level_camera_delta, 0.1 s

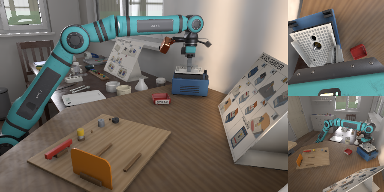R 234 268 1077, 0 100 0, -20 0 -98, 3. Base. Camera 414, 0 36 93, 100 0 0

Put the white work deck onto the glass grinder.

R501505501500500500497 B500500500
